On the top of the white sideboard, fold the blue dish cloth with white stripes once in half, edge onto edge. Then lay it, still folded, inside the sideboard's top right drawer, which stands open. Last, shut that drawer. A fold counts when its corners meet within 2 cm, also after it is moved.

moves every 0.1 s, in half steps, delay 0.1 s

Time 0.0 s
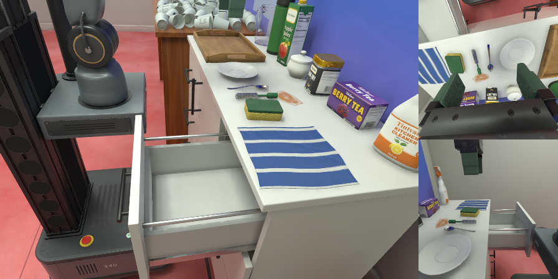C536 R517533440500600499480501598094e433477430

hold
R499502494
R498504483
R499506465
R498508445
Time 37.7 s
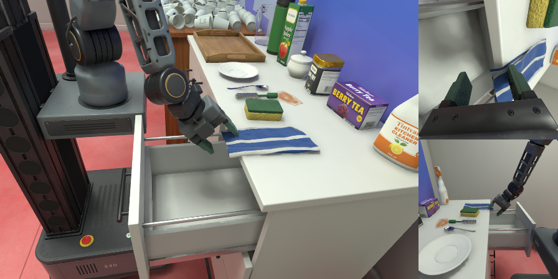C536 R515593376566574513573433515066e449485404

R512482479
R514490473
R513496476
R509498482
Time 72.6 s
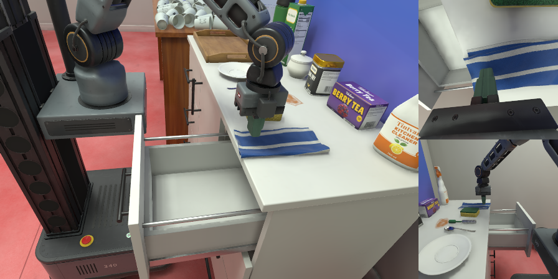C536 R533583370500600500598500520000e467493406

hold
R500500500
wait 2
R500506500
R500514500
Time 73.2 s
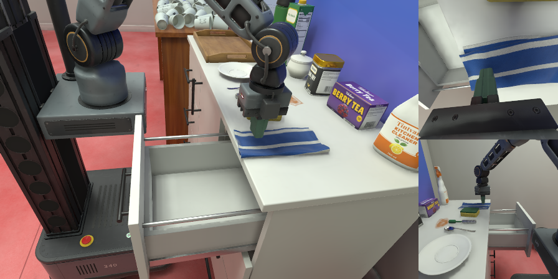C536 R533583369500600500598500520000e467493406

R500524500
R500528500
R500526500
R500520500
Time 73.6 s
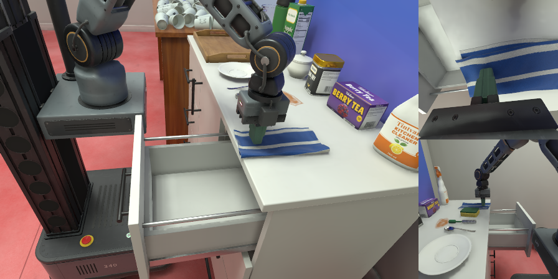C536 R533588369500600500598500520000e469495405

R500510500
hold
hold
R494504501500498500500
R487504500500496500500
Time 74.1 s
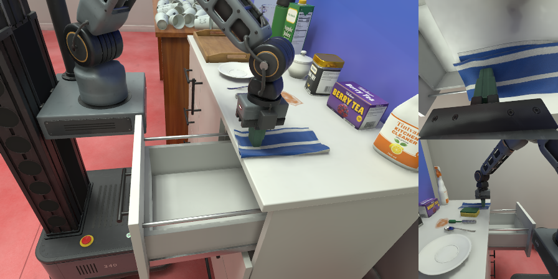C536 R533589369500600500598500520000e469495405

R477504498500494500500
R472504498500492500500
R475504499500492500500
R480504501501494502500
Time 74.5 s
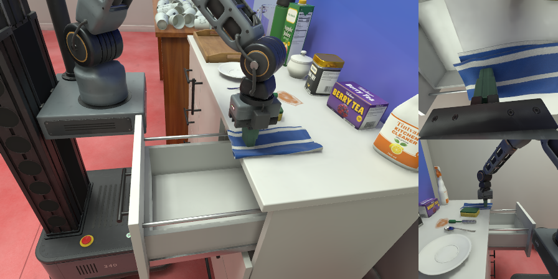C536 R528589369501600500597499525000e466493405

hold
R496504500
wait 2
R498496501500502500510
R496488502501506497516
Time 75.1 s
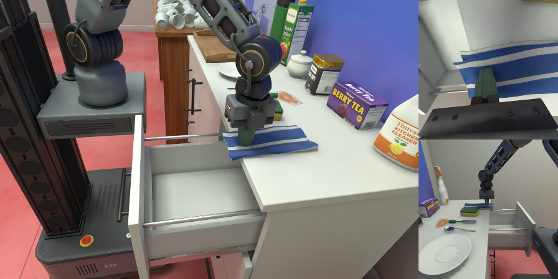C536 R527589369500600500596500526000e465492405

R492478502502510490500
R487474502504510480532
R481476498508506467500
R478480495511502454531
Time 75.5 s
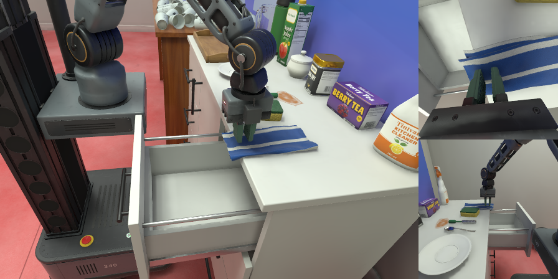C536 R525585369510599502597489520024e458488407

R475488494511500450500
R476494496509500451525
R480508496510500453500
R484520494509500455511
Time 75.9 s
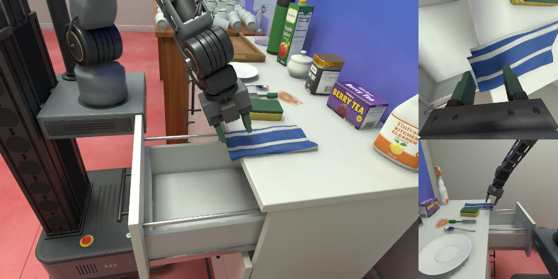C536 R520583369544589509588455518060e448484407

R491530495507500463500
R496534497505500473500
R499528498501500484500
R501518497500500491500
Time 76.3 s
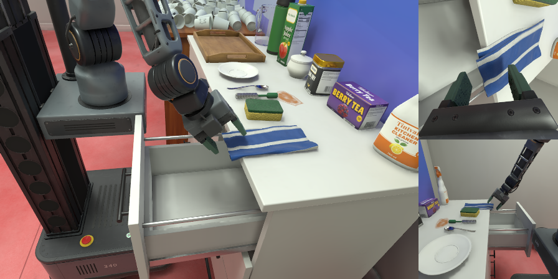C536 R518589368564576513575435515066e450486402

R500508500
hold
hold
hold
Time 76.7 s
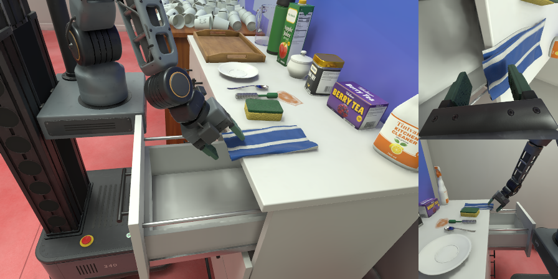C536 R518591368566574513573433515066e450486401

R510500502
R518502505
R529504508
R533504508500500500494
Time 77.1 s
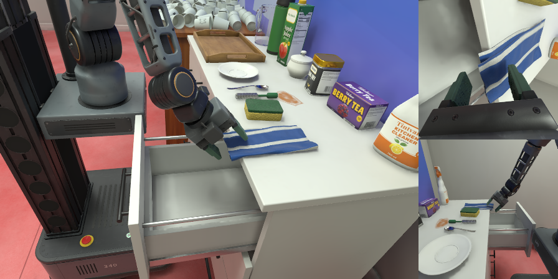C536 R521591369565574513573433515066e452487401

R527502505
R512500501500500500484
R497494499
R490492498500500500479
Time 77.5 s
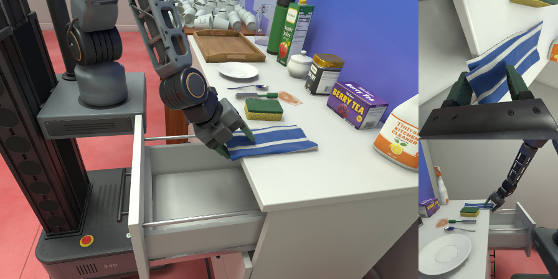C536 R524591369565574513573433515052e453488401

R488492497
R490494498500500500485
R493494499
R495494498500500500486
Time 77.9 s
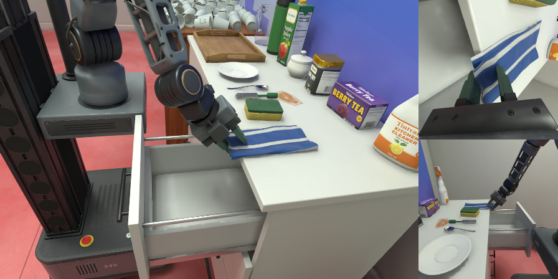C536 R522590369565574513573433515028e452487401

R495494498
R496496500500500500488
R498496501
R497496499500500500492
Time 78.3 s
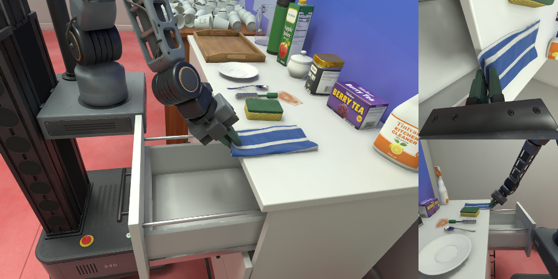C536 R521589369565574513573433515004e451486402

R497496499
R497498499
hold
hold
R500494500501500502500
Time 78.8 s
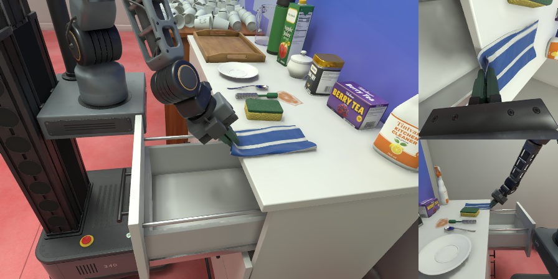C536 R521588368565574513573433515003e450486402

R500488500500500504500
R501476502497500508500
R503466501497500512500
R504450503497500521500
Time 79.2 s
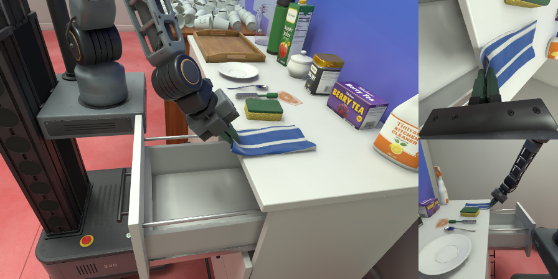C536 R521585368562577513576436515003e448484405

R504436503494498529500
R504424505493498535500
R502420504492496537500
R497420504489492541500
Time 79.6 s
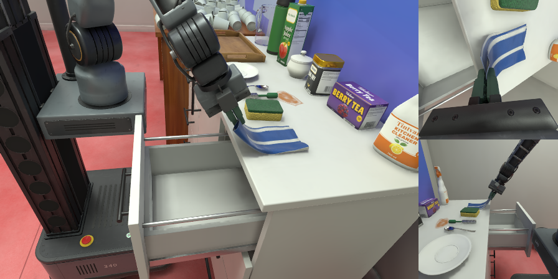C536 R522570369545589510587454519003e445481413

R491422504487486542500
R485430505487480537500
R478438506488472535500
R472452507489464528500
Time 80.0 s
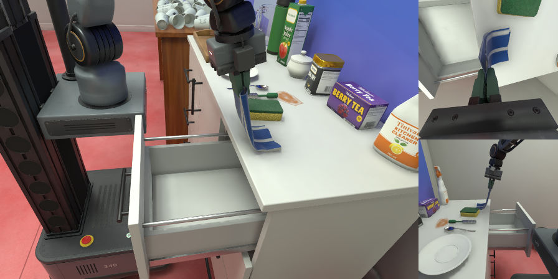C536 R520554370517598505593482532003e445480415

R470466506491460522500
R468482502493456517500
R468494502495454512500
R467508501496452506500
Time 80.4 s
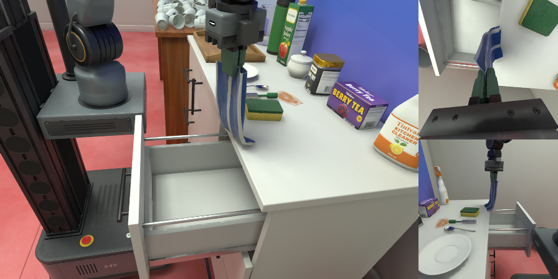C536 R513548371501600501580498560003e443480417

R466516499498450501500
R466522499500450500500
R468528502500450500500
R472536507498450501500
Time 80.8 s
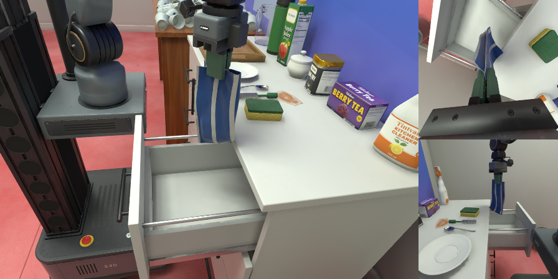C536 R506552371500600500554500584003e439478419

R477542511500450500500
R482548518500450500500
R486554520500450500500
R487558524500452500500
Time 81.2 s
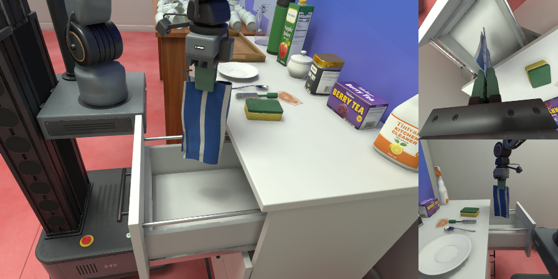C536 R502561374500600500520500598003e438478420

R489558523500454500500
R491550522500460500500
R493540517500470500500
R495528512500480500500
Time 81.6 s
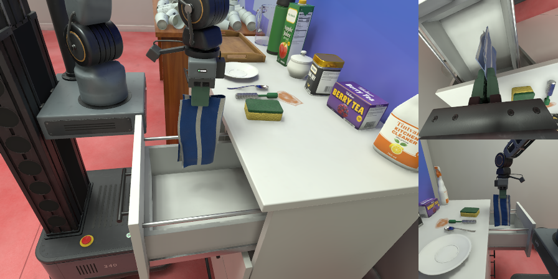C536 R499572379500600500489500599003e439478420

R496516506500486500500
R499506503
R501502502
hold
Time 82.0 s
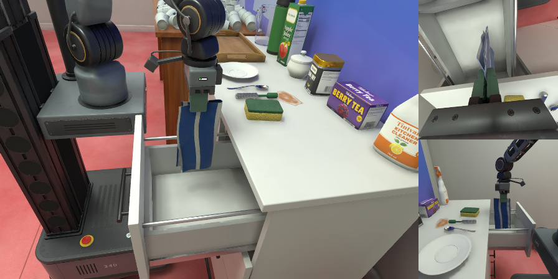C536 R499575380500600500480500598003e440479419

R500500500
hold
hold
hold
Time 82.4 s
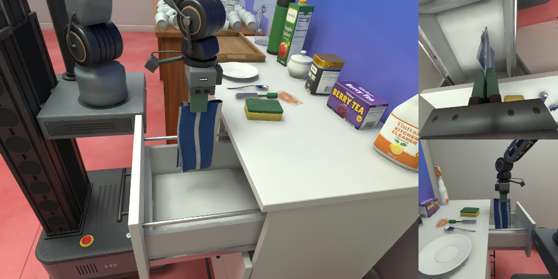C536 R499575380500600500481500598003e440479419

hold
R500510509
R498524519
R496540533
R496552542
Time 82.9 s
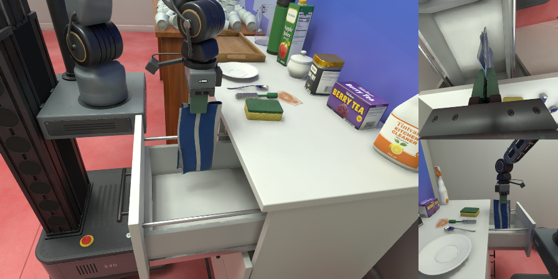C536 R499579383500600500481500598003e441479420

R494558547
R495558545
R495554536
R498548523
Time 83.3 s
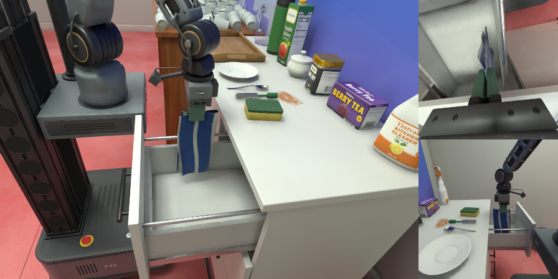C536 R498591392499600500481500598003e446480419

R500538504
R504530489
R506524475
R507520468
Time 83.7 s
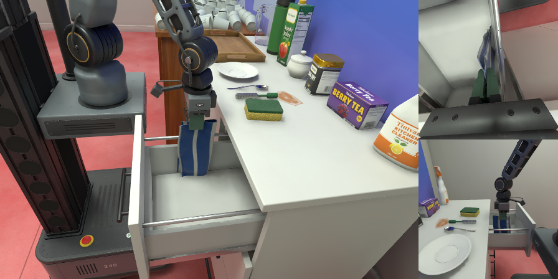C536 R498599392499600501481499598003e451482416

R507520463
R508522463
R508526463
R508528463
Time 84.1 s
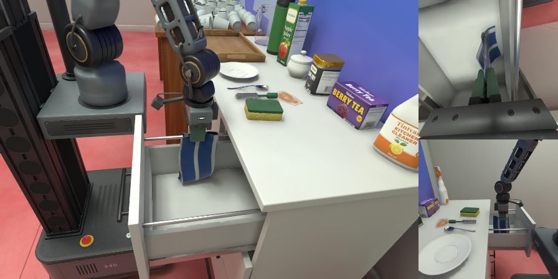C536 R499604385500600501481499598003e456486410

R506524471
R504518480
R502510490
hold
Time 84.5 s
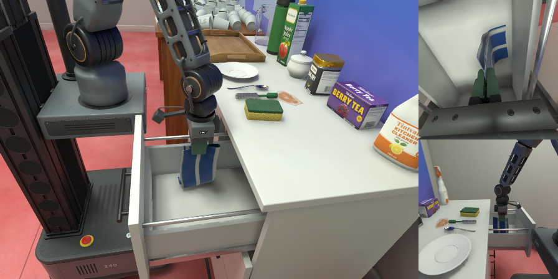C536 R500608379500600501481499598003e460489406

hold
hold
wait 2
R501506493
R504516485
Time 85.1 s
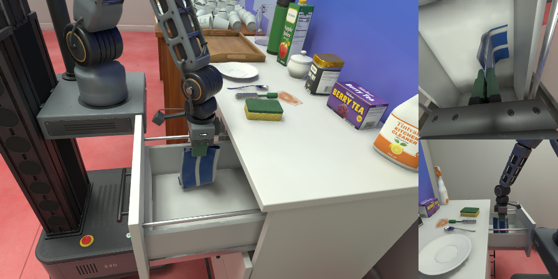C536 R500609379500600500481500598003e460489406

R507532470
R509542460
R509550451
R510554448
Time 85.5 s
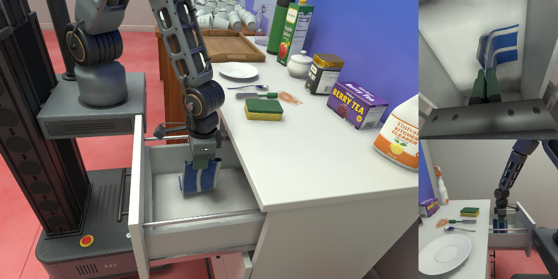C536 R502617371499600501481499598003e465495399

R511556446497500499500
R512556447
R512554447
R510554448
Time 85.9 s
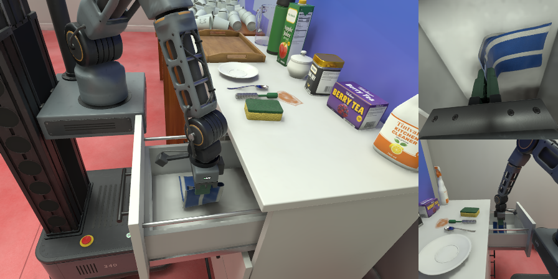C536 R504629360500600500481500598003e471506389

R509550455
R508542463
R507534472
R506526479
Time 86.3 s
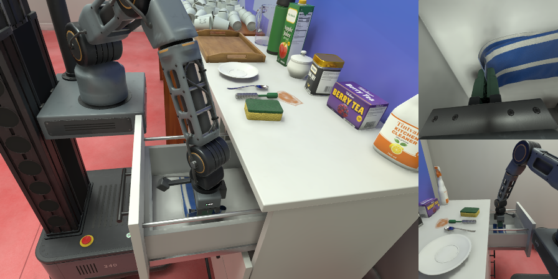C536 R506639351500600500481500598003e474516382

R503518488
R503510492
R501506497
hold
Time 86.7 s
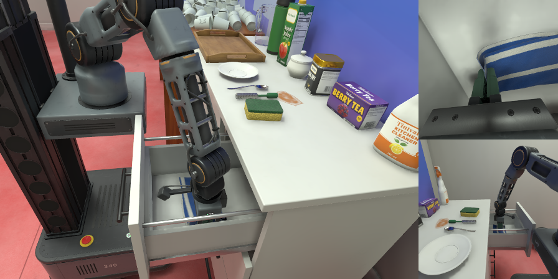C536 R506642350500600500481500598003e475519381

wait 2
R500500500500498500510
R499500498500498500504
R499498498500500500512
R501498497
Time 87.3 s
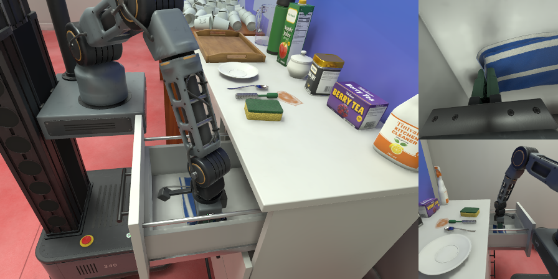C536 R506642349500600500480500598007e474519381

R501498497500500500514
R501496497
R500486500500500500526
R500474500
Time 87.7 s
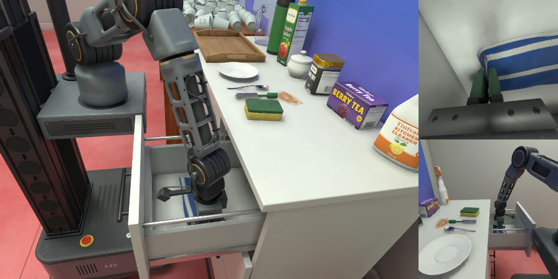C536 R507641349500600500480500598015e474518381

R499458503500500500513
R496440506501500502500
R490422512
R486410516499500503500
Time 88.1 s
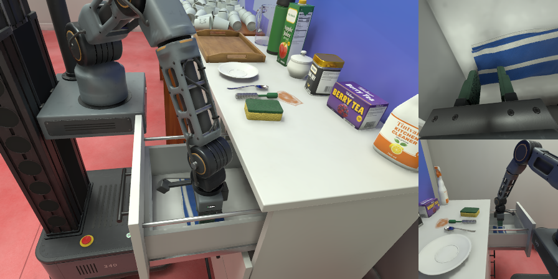C536 R506630350499600500480500598033e470509385

R486404520500500504500
R486402522500500504500
R481402520500500504495
R477404520498500505500
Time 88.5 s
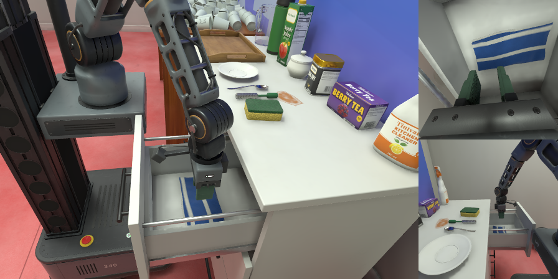C536 R503610354497600499480500598033e461495395

R467408518500500509484
R452416515499500512500
R440424509497500512480
R435432507498500514500
